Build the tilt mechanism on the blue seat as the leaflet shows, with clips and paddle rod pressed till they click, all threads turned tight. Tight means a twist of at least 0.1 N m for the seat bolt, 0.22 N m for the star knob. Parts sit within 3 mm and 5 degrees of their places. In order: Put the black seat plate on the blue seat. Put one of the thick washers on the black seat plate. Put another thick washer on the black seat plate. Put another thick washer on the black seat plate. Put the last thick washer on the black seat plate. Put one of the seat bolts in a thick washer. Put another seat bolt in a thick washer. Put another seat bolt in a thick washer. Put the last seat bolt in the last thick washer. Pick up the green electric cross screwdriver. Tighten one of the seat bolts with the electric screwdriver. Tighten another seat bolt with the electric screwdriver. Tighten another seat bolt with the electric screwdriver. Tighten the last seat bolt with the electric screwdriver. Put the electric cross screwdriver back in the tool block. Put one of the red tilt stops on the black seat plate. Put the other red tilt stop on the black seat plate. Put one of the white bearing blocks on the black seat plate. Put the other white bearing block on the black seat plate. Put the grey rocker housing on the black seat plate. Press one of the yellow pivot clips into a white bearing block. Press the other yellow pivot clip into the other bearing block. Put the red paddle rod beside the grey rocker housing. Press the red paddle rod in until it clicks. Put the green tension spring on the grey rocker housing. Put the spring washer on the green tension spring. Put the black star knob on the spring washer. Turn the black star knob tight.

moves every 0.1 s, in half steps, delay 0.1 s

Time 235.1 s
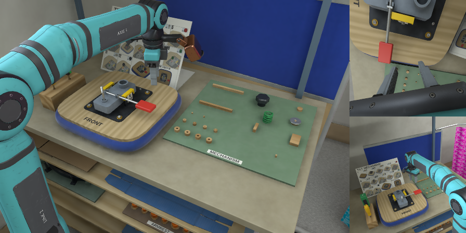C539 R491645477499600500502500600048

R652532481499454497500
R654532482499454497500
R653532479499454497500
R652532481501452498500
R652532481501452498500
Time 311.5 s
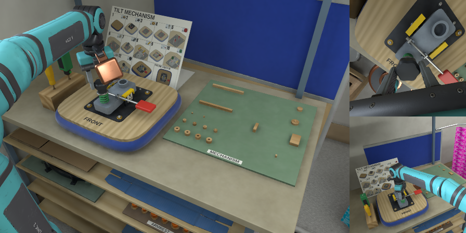C539 R438645472500600500590500544050

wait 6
R499496497
hold
hold
R499496497500504500512
hold
hold
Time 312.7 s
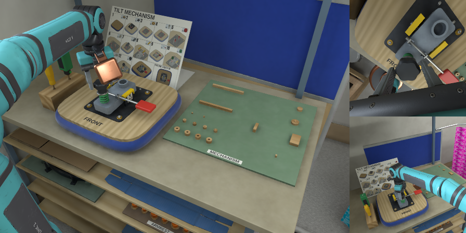C539 R438645472500600500591500542062

hold
R499492497
R499484497
R499464497
R499442497
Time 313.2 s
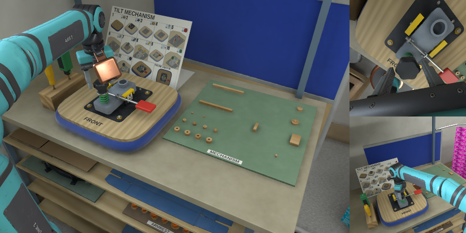C539 R438644472500600500591500541062

R499416497
R499396497
R498392499
R498402499
R499426497502500501518
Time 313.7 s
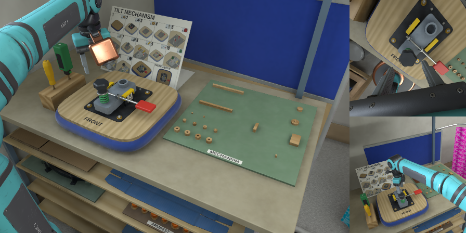C539 R438626472500600500591500541062

R499454497
R499476497
hold
hold
R501496498
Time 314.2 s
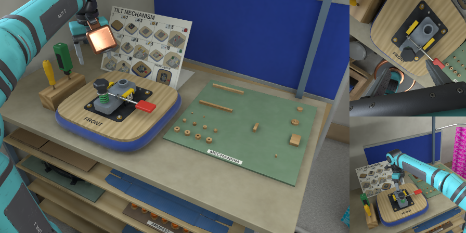C539 R438620472500600500591500541080

hold
hold
hold
hold
hold
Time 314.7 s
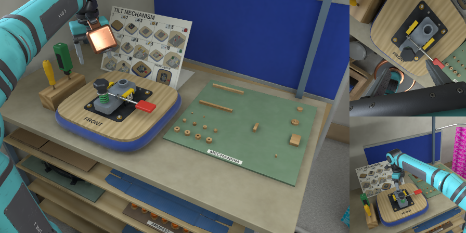C539 R438620472500600500591500541080

hold
hold
hold
hold
hold
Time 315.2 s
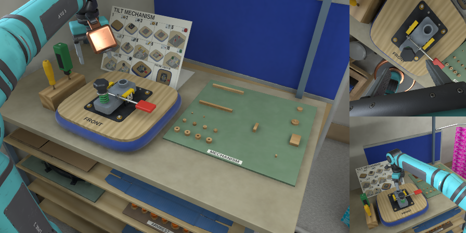C539 R438620472500600500591500541080

done
